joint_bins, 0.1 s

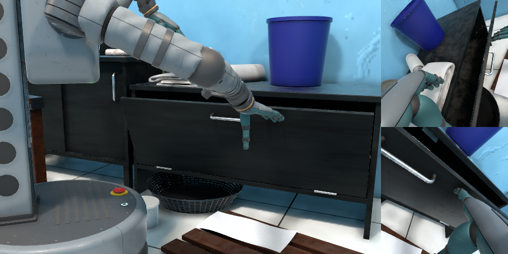R joints 65 18 -87 73 -149 37 -134, 574 34 349, 23 8 -97, 82 52 24, 96, tips 15 -12 123, 27 145 94, 4 151 103, -18 145 98, -38 123 85. L joints 23 84 9 115 82 -88 24, 394 353 605, 0 0 -100, -100 0 0, 96, tips 15 12 123, 21 -106 124, 4 -106 125, -13 -107 122, -28 -104 102. Torso joints 242. Camera 27 -960 602, 32 93 -19, 95 -32 0

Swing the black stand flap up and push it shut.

132 117 127 110 136 122 122 255 128 128 128 128 127 130 129 130 126 128 128 128 128 128 128 128 128 128 128 128 128 128 255 128 128 128 128 128 128 128 128 128 128 128 128 128 128 128 128
